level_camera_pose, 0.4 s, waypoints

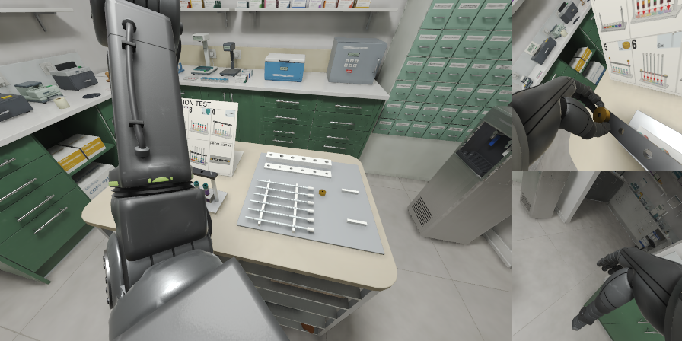R 495 286 -142, 0 100 0, 99 0 13, 81, tips 13 -10 103, 18 89 104, 3 90 105, -11 90 102, -24 88 86. L -380 384 517, 0 100 0, 76 0 -65, 22, tips 13 -22 105, 20 -56 106, 5 -57 105, -8 -34 55, -18 -33 50. Base. Head 54 41. Camera 1402, 0 66 76, 100 0 0
R624571215500600500599500513081t500500500i500500500m500500500r500500500l500500500 L405596379500600500576500435022t500500500i500500500m500500500r500500500l500500500 B500500500 E500500

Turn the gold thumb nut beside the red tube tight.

R624571214 L405596379500600500567500425005t501488496i499506498m500504498r500500497l500500498
